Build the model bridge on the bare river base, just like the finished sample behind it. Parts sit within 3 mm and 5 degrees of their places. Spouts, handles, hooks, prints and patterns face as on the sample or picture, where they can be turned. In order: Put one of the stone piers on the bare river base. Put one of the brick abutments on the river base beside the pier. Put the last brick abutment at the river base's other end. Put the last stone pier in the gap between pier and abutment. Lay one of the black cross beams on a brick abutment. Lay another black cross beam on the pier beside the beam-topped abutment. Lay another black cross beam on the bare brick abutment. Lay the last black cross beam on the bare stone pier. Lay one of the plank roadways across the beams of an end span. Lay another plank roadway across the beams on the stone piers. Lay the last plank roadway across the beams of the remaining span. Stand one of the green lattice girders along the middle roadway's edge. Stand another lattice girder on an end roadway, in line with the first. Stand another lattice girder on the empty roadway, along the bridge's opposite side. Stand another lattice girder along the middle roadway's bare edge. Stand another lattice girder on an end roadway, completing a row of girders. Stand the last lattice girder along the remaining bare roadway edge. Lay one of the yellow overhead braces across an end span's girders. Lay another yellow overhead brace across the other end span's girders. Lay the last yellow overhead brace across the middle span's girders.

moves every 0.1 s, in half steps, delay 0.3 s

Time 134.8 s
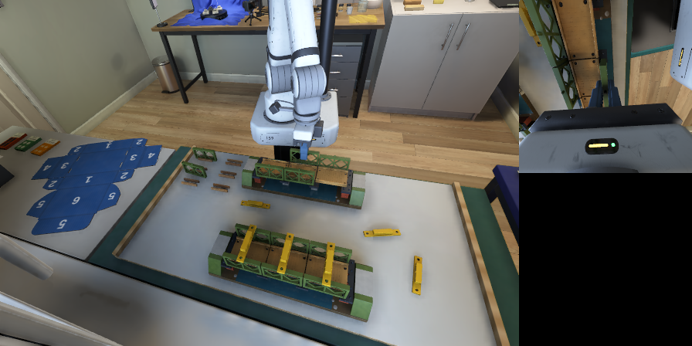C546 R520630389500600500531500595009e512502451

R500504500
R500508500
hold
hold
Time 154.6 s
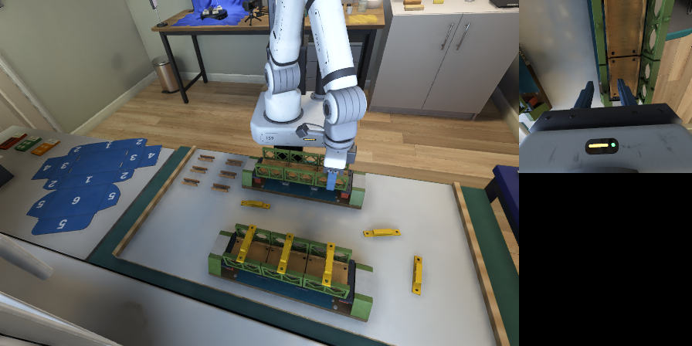C546 R535632365500600500531500595052e519509431

R500480500
R501462497
R513448479500502500500
R526442459
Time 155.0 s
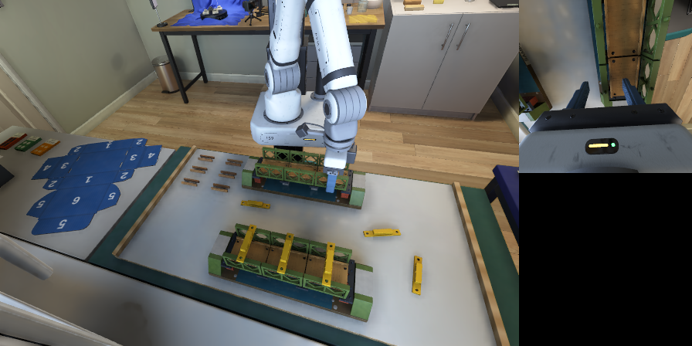C546 R535631365500600500531500595061e519509431

R542460435500504500500
R554484417500506500500
R559506408500508500500
R559516408500506500500
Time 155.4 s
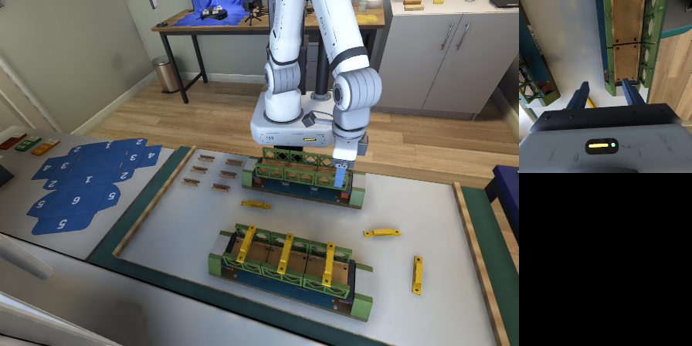C546 R541619357500600500532500595061e520509431

R558522411500506500500
R556528412500506500500
R556532412499506498500
R556536412497506499500
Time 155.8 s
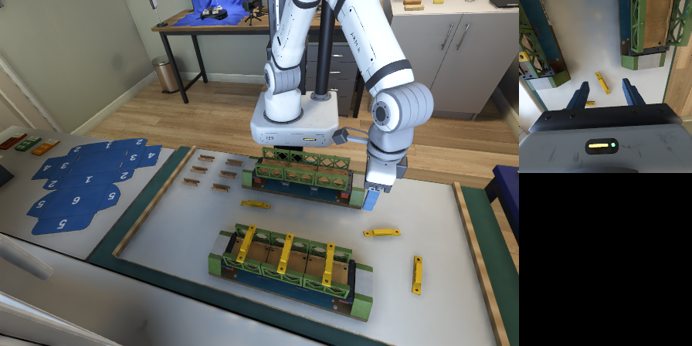C546 R552621339499600501536500593061e526516419

R554544415498506501500
R552550422500506500500
R542558435499506498500
R530560453497504499500
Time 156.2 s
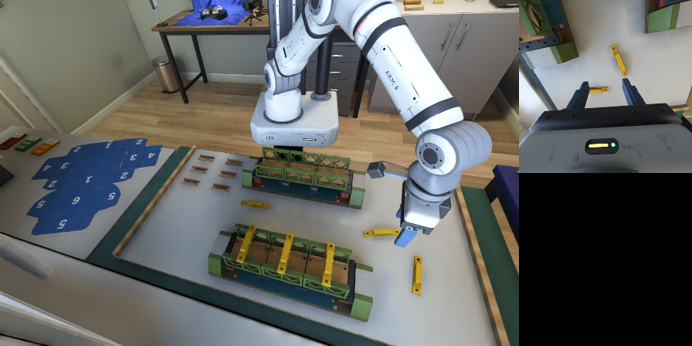C546 R566630318499600501541500591061e536536398

R515548474
R506530489
R501514497
hold
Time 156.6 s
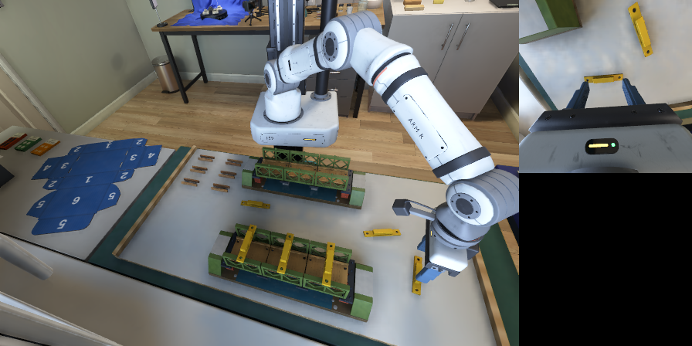C546 R573642307499600501544500590061e541552389

hold
R500498500500502500500
hold
R500500500500500500500
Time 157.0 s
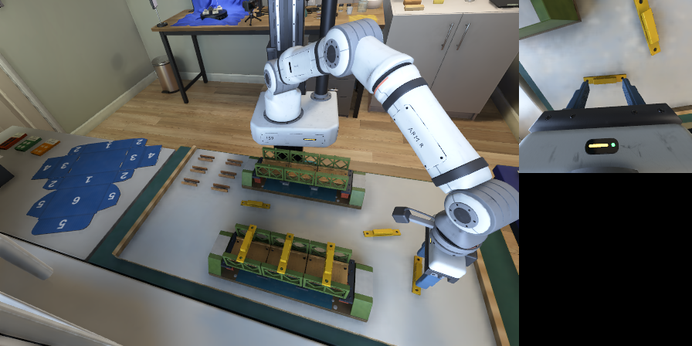C546 R573644307500600500544500590061e542553388

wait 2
R498510501
R498522501
R500524500
R500516500
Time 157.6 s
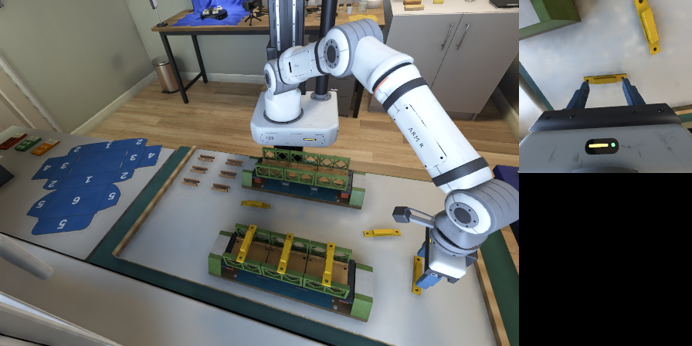C546 R573644307500600500545500590061e542553388

R500506500
hold
R500500500
hold
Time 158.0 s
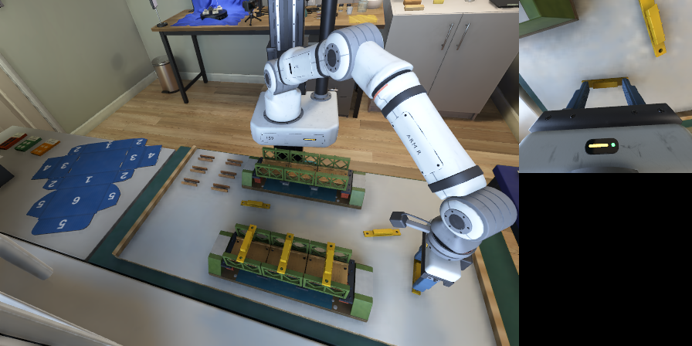C546 R573648307500600500545500590061e542555387

R500500500500500500476
hold
hold
hold
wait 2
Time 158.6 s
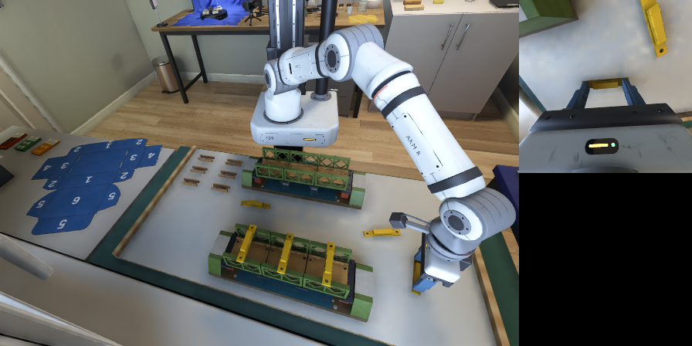C546 R573648307500600500545500590054e542555387

hold
R500496500
R501492502
R499478503
R495462509
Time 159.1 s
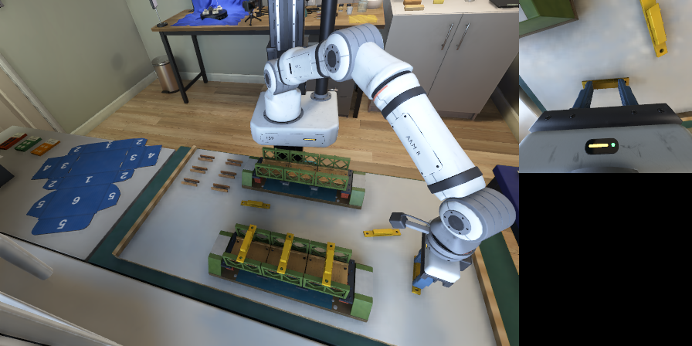C546 R573648307500600500545500590046e542555387

R485444528500498500500
R475436549500496500500
R464436569500494500500
R456446583502494499500
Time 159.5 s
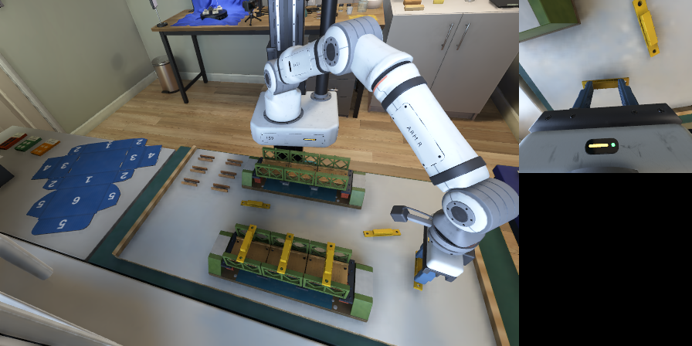C546 R572641309500600500544500590046e540549391

R453454591502494499500
R452460593501494502500
R452466593501494502500
R450470594
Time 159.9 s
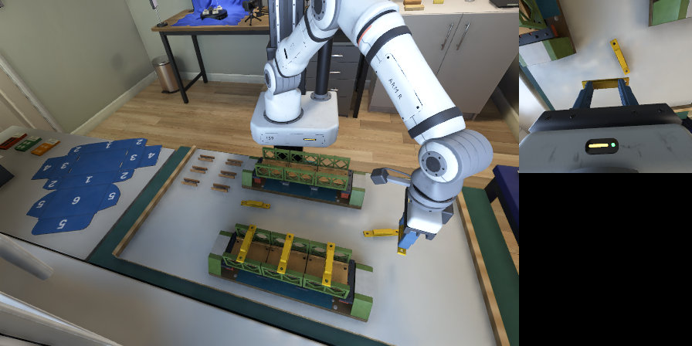C546 R563629326500600500540500592046e534529405

R451470596502494499500
R451470596502494499500
R451472596503494501500
R450476594501494502500
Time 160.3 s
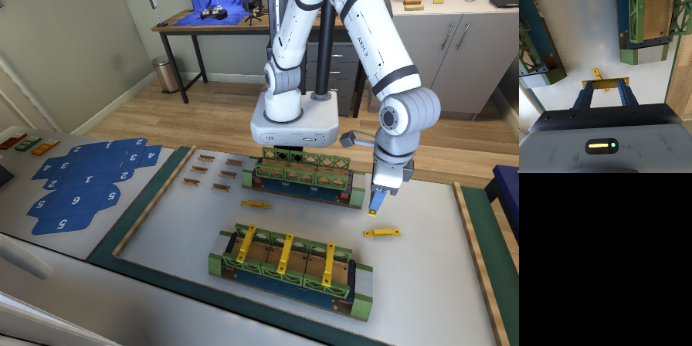C546 R552622347500600500536500593046e526514422

R454482586501494502500
R462490574
R476504547
R488512522
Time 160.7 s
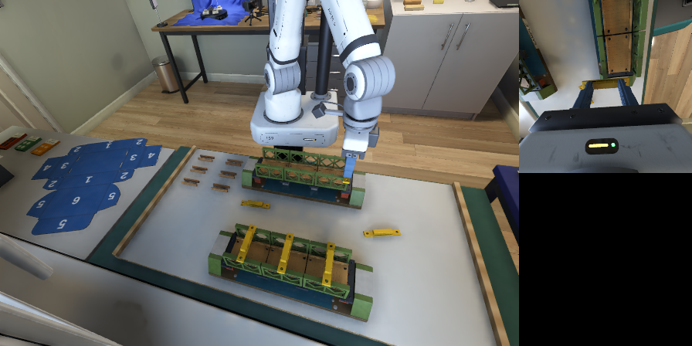C546 R542617365500600500533500595046e521507437

R497510508
hold
R500500500
hold
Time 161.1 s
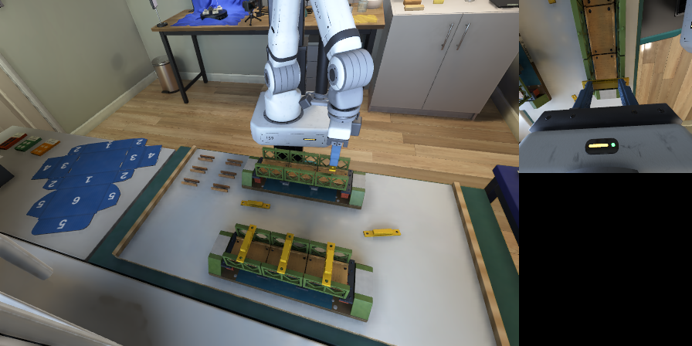C546 R538618374500600500532500595046e517504446

hold
hold
R502512499499498498500
R502524499498498496500
R502524499
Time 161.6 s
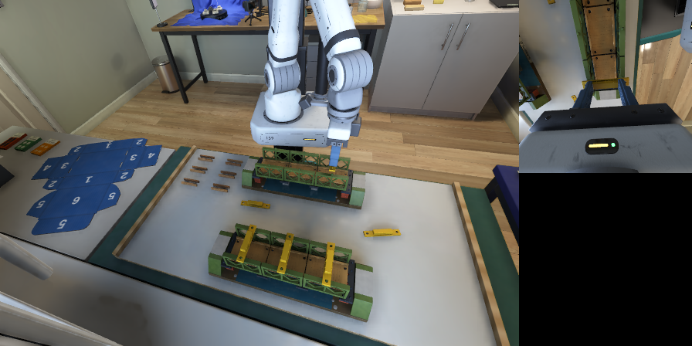C546 R538618374499600500532500595046e517504446

R500516500
R500512500
R500510500
R500506500
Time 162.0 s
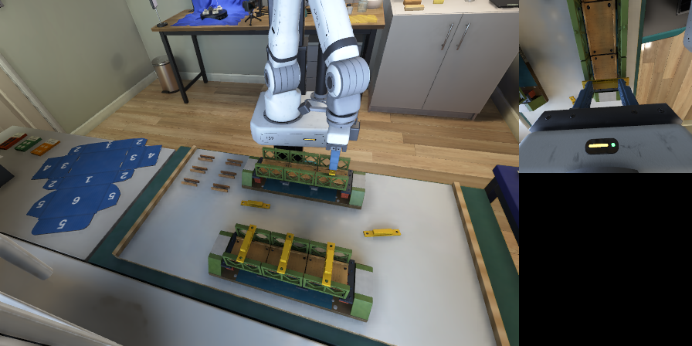C546 R538622374501600500531500595046e518504443

hold
R500504500
hold
R500506500
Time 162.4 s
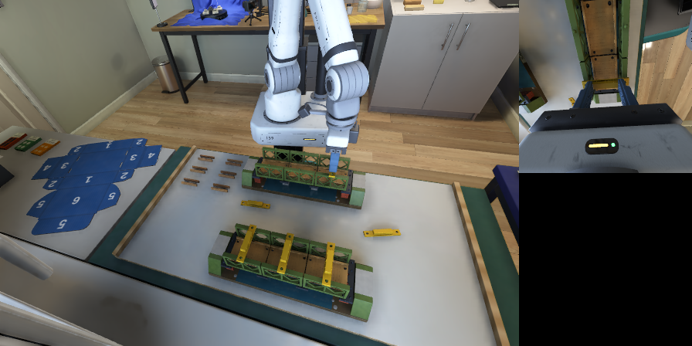C546 R538623374501600500531500595046e518505442

R500516500
R500526500
R500528500
hold
R500516500
R500504500
R500502500
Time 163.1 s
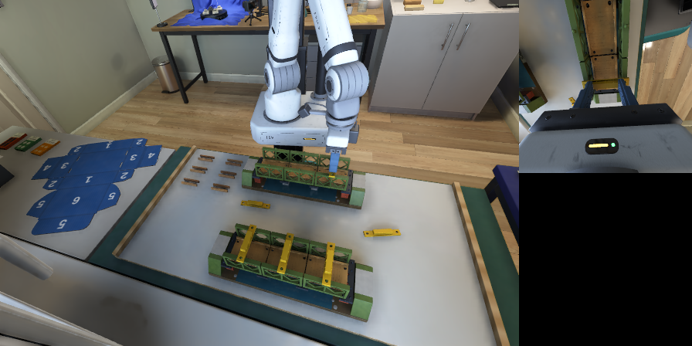C546 R538623374501600499531500595046e518505442

hold
hold
R500502500500500500510
R500502500500500500505
hold
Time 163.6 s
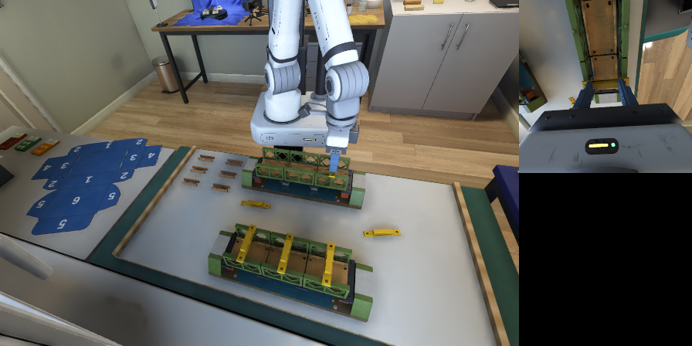C546 R538623374501600500531500595046e518505443

hold
R498496501
R498490501
R503480497
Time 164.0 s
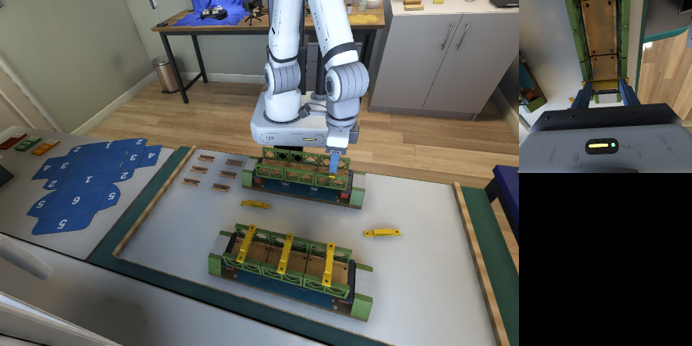C546 R538624374501600500531500595051e518505442

R507470491500498500500
R518474471500494500500
R533488445500490500500
R547506424501488502500
